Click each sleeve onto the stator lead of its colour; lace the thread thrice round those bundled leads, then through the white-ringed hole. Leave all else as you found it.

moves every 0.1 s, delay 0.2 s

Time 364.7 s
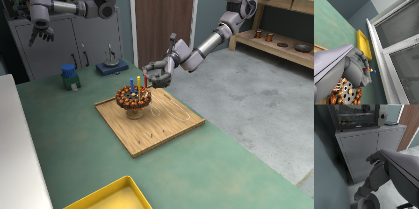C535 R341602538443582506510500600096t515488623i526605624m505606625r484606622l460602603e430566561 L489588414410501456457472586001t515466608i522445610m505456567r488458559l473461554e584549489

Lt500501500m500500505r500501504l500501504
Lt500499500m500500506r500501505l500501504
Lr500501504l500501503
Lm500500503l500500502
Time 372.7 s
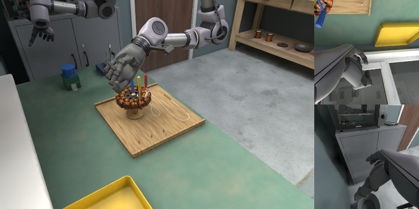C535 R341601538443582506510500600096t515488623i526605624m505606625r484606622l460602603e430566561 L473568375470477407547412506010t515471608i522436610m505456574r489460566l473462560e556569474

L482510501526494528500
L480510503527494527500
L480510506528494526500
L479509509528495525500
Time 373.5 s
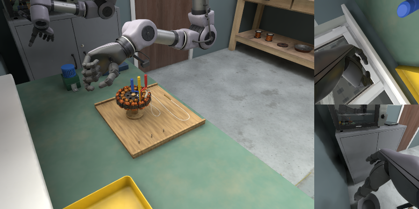C535 R341602538443582506510500600096t515488623i526605624m505606625r484606622l460602603e430566560 L457578379485536408595481477010t515471608i522436610m505456574r489460566l473462560e544572470

L475504519532496522500
L475502521532497522500
L476500523532497520500
L476498525534498519500
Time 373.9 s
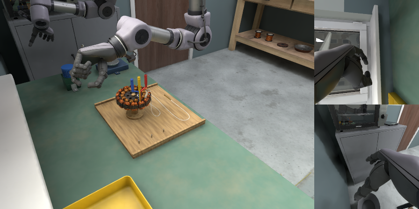C535 R341602538443582506510500600096t515488623i526605624m505606625r484606622l460602603e430566560 L446581387474566429596522484010t515471608i522436610m505456574r489460566l473462560e539573469

L476496525534498518500
L478495525533499517500
L481494524531500515500
L487494518523500510500
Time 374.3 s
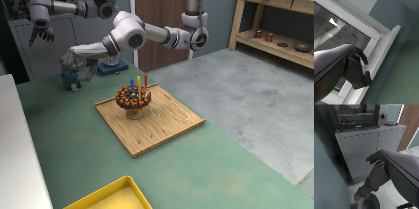C535 R341602538443582506510500600096t515488623i526605624m505606625r484606622l460602603e430566560 L435581399455582464586550506010t515471608i522436610m505456574r489460566l473462560e536573469

L494496508511500505500
hold
hold
hold
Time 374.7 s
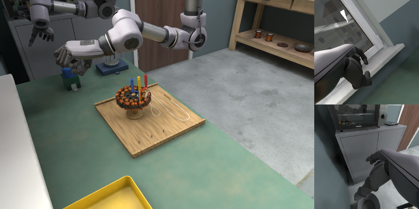C535 R341601538443582506510500600096t515488623i526605624m505606625r484606622l460602603e430566560 L430579406445582486579557521010t515471608i522436610m505456574r489460566l473462560e534573469

B497499500
B488495500
B476490500
B464484500
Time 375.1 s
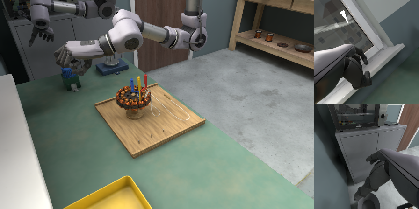C535 R341601538443582505510500600096t515488623i526605624m505606625r484606622l460602603e430566561 L431579406444582486579557520010t515471608i522436610m505456574r489460566l473462560e535573469

B453479499
B445475499
B440473499
B441474500
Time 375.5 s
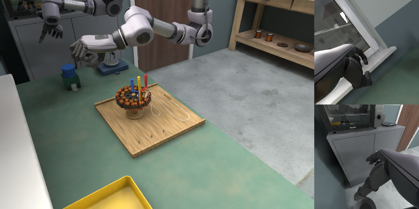C535 R352601556443582506510500599096t515488623i526605624m505606625r484606622l460602603e442566579 L441579424444582486580557520010t515471608i522436610m505456574r489460566l473462560e546573486

B442474500
B448477499
B455480499
B465485500
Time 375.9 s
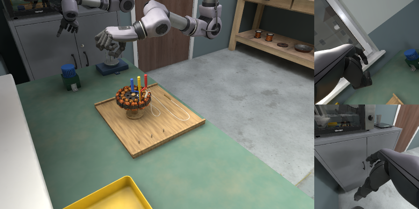C535 R365602576443582506510500599096t515488623i526605624m505606625r484606622l460602603e452566596 L454579444445582486580557520010t515471608i522436610m505456574r489460566l473462560e556573503

B478490500
B491496500
hold
hold
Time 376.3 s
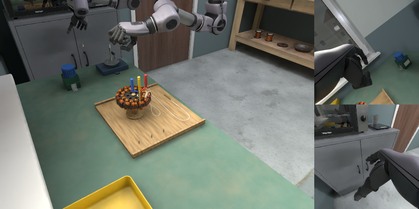C535 R372602589443582506510500599096t515488623i526605624m505606625r484606622l460602603e461566610 L462579456445582486580557520010t515471608i522436610m505456574r489460566l473462560e565573518

hold
hold
hold
hold
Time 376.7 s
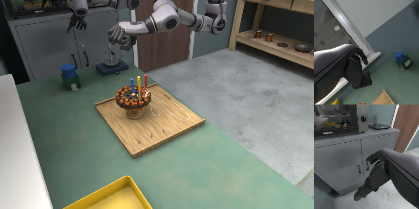C535 R372602588443582506510500599096t515488623i526605624m505606625r484606622l460602603e461566610 L461579456444582486580557520010t515471608i522436610m505456574r489460566l473462560e565573518

L512516498505498496500t501498500i500502500
L524533496510496492500t501498499i500502499
L535543494514494489500t501493497i500506497m500500498r500500498l500500498
L539545493515492487500t500500499i500501500m500501500r500500499l500500499
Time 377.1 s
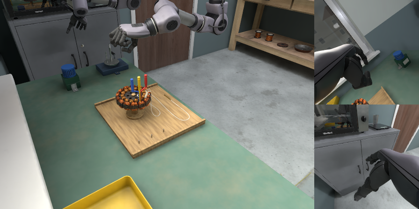C535 R371601588443582506510500599096t515488623i526605624m505606625r484606622l460602603e461566610 L464583455448584489581553524009t515470608i522437610m505456574r489460566l473462560e567573517

L544547493515491486500t500496499i500504499m500500498r500500499l500500499
L546545493514490487500t499503502i500498502m500500501r500500501l500500501
L548541492513489487500t500501502
L550539491513488486500
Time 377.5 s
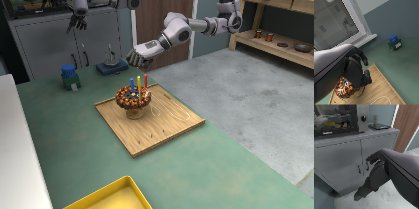C535 R372601588443582506510500599096t515488623i526605624m505606625r484606622l460602603e461566610 L481602453464593503585532542003t516467607i522441608m505457573r489460565l473462559e581571512

L551537491511488487500
L550537490510488487500
L541536492508490490500
L527531495505493493500
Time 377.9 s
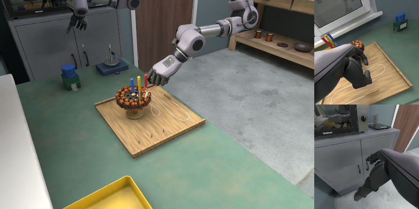C535 R372602588443582506510500599096t515488623i526605624m505606625r484606622l460602603e461566610 L505620450481597516579505562006t516468609i522438610m505456574r489460566l473462559e598563505

L513519498
hold
hold
hold
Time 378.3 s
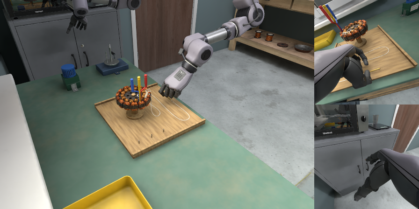C535 R372601588443582506510500599096t515488623i526605624m505606625r484606622l460602603e461566610 L513629449486597520575497566006t516468609i522438610m505456574r489460566l473462559e600562504

hold
hold
L499500500
L498500500
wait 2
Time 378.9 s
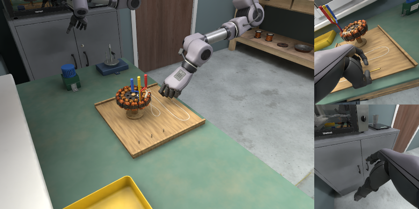C535 R372602588443582506510500599096t515488623i526605624m505606625r484606622l460602603e461566610 L513629448486597520575497566006t516468609i522438610m505456574r489460566l473462559e600562504

hold
L501506500
L502513500
L501516500
L501514499500501500500
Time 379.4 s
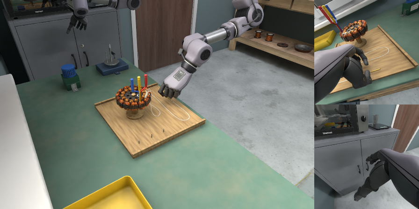C535 R372602588443582506510500599096t515488623i526605624m505606625r484606622l460602603e461566610 L513630448486597520575497566006t516468609i522438610m505456574r489460566l473462559e599563505

L500509499
hold
hold
Lt499501500
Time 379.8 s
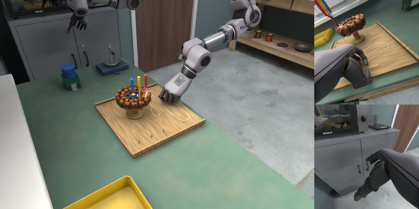C535 R372602588443582506510500599096t515488623i526605624m505606625r484606622l460602603e461566610 L513635448486597520575497566006t516468608i522438610m505456574r489460566l473462560e597564505

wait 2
L501500501t499499500i500502500
Lt499496500i499505500
L500500500
Lt500496501i499505500
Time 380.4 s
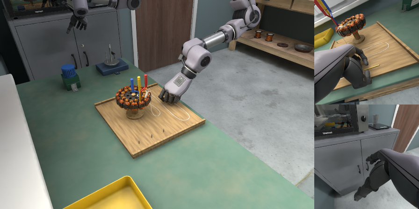C535 R372602588443582506510500599096t515488623i526605624m505606625r484606622l460602603e461566610 L513635448486597520575497566005t515468608i522440609m505456574r489460566l473462560e597564505

Li499505500
Lt500498501i499505500
Lt500497500i499505500
Lt500497500
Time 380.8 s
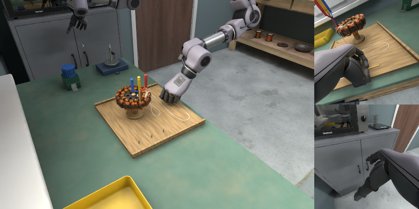C535 R372602588443582506510500599096t515488623i526605624m505606625r484606622l460602603e461566610 L513635448486597520575497566000t515464608i521446610m505456574r489460566l473462560e597564505

Lt500496500
Lt500500499i500501499
Lt501498498i500504497m500500498r500500498l500500498
Lt501497498i500505497m500500497r500500497
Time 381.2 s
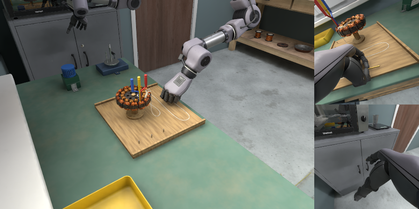C535 R372602588443582506510500599096t515488623i526605624m505606625r484606622l460602603e461566610 L513635448486597520575497566000t515461608i521449610m505456574r489460566l473462560e597564505

Lm500500497l500500497
Li500503498m500500497r500500497
Lt501498500i500502499m500500497r500500497l500500498
L500498501m500500497l500499498
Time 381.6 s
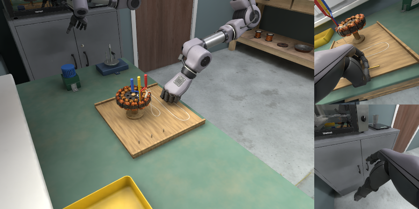C535 R372602588443582506510500599096t515488623i526605624m505606625r484606622l460602603e461566610 L513635448486597520575497566000t515462608i521450609m505456571r489460563l473462557e597564505

L500495501r500499498
L500490500t500498499
L501487499
L501482499
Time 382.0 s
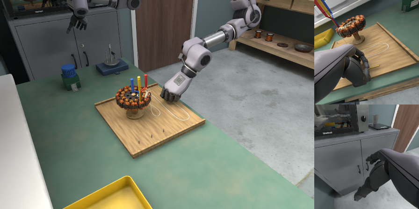C535 R372602588443582506510500599096t515488623i526605624m505606625r484606622l460602603e461566610 L513633448486597520575497566000t516462608i521450610m505456568r489459560l473461555e598564505

L500482500
L499488501
L499495500
L500499500
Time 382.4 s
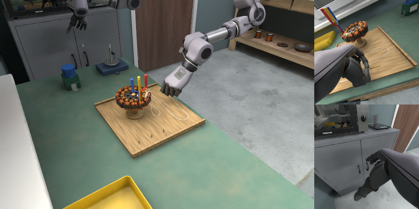C535 R372602588443582506510500599096t515488623i526605624m505606625r484606622l460602603e461566610 L513627448486597520575497566000t515462608i521450610m505456568r488459560l473461555e601562503

hold
hold
hold
L499478499500499500500
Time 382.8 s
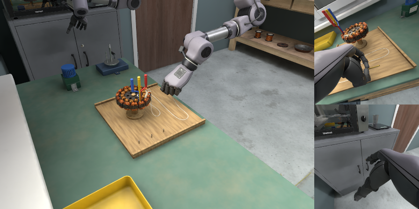C535 R372602588443582506510500599096t515488623i526605624m505606625r484606622l460602603e461566610 L513626448486597520575497566000t515462608i521450610m505456568r488459560l473461555e601561503

L498455498501498500500
L495441494501496500500
L490439490501494501500
L479441484501493501500t501497499i500503498r500500501
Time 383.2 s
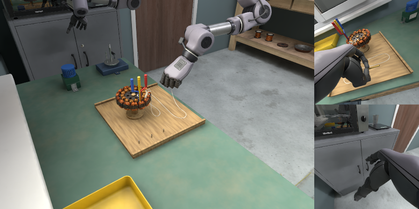C535 R372602588443582506510500599096t515488623i526605624m505606625r484606622l460602603e461566610 L512614448486597520574497567000t515462608i521450610m505456568r488459560l473461555e605559499

L470450478502493501500i500504498m500500499
L460462478502493502500t501496498r500500499l500500499
L455474483501493501500t501498499i500503498
L450484489501493501500r500500499
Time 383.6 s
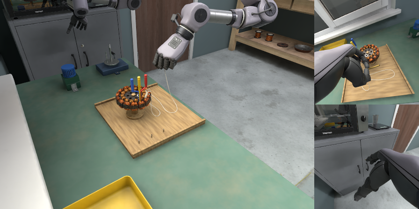C535 R372602588443582506510500599096t515488623i526605624m505606625r484606622l460602603e461566610 L503592440482596520567497574000t515462608i521450610m505456568r488459560l473461555e604555485

L447488489501493501500r500500501
L447490477501492501500t501497499l500500501
L449492465501492501500i500503498
L450500459501493501500t501496498i500504497r500500499l500499500
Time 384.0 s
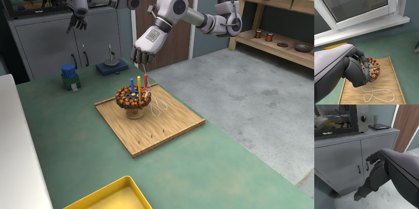C535 R372601588443582506510500599096t515488623i526605624m505606625r484606622l460602603e461566610 L482585435478595520559496581000t515462608i521450610m505456567r488459560l473461554e574568489

L454510459501494501500m500499499r500499498l500499499
L464517454500494501500m500499498l500499498
L477520446499495501500
L497526443r500500499
